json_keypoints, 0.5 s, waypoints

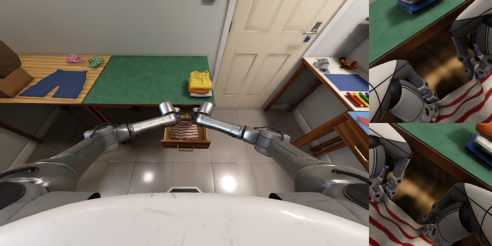R 647 -64 707, -18 13 -97, 98 14 -17, 0, tips 18 45 134, 27 56 136, 6 59 133, -11 52 132. L 647 44 707, -19 -13 -97, -98 14 17, 0, tips 17 -39 134, 25 -54 136, 7 -57 134, -11 -51 131. Base. Head 0 56. Camera 127 0 1458, 55 0 -83, 0 -100 0
{"right": {"points": [668.7, -80.4, 823.7, 636.9, -65.5, 708.5, 656.4, -62.8, 705.2], "thumb": [17.7, 45.1, 133.6], "index": [27.5, 56.2, 136.4], "middle": [5.8, 59.4, 132.5], "ring": [-11.2, 51.5, 131.5]}, "left": {"points": [670.0, 59.7, 824.1, 637.7, 45.1, 709.0, 657.2, 42.3, 705.6], "thumb": [16.7, -39.4, 134.2], "index": [25.1, -53.6, 135.6], "middle": [7.1, -56.9, 134.3], "ring": [-11.0, -51.5, 131.0]}, "base": [0.0, 0.0, 0.000], "head": [0.002, 0.978]}

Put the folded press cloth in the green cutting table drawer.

{"right": {"points": [669.5, -79.8, 824.5, 624.5, -68.1, 710.8, 675.8, -61.1, 703.3], "thumb": [14.5, 25.7, 133.9], "index": [24.5, 75.4, 134.7], "middle": [6.3, 74.2, 134.9], "ring": [-11.2, 73.7, 131.5]}, "left": {"points": [670.9, 58.8, 825.1, 625.1, 47.5, 711.6, 677.2, 40.2, 703.8], "thumb": [14.0, -25.8, 134.0], "index": [24.7, -75.7, 135.4], "middle": [6.4, -74.7, 135.2], "ring": [-11.4, -73.9, 131.6]}, "base": [0.0, -0.2, 0.000]}
